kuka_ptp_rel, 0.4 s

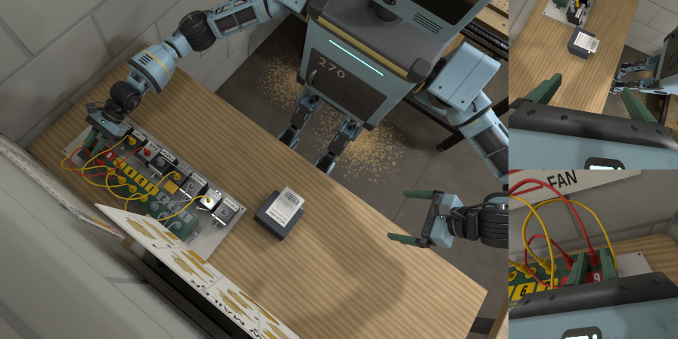R joints 63 45 -45 52 -115 19 -6, 719 -511 109, 91 -1 -41, 0 -100 1, 25. L joints 71 74 -31 110 -62 94 140, 385 327 339, 10 -58 -81, -99 -16 -1, 110. Torso joints 500. Base. Camera 775 92 1140, -30 -14 -94, -60 79 7

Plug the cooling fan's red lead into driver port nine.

R: PTP_REL {A1 -4.95, A2 5.42, A3 3.63, A4 11.85, A5 -10.47, A6 3.63, A7 12.67}
L: PTP_REL {A1 -0.14, A2 0.17, A3 0.03, A4 0.12, A5 0.09, A6 -0.12, A7 -0.05}
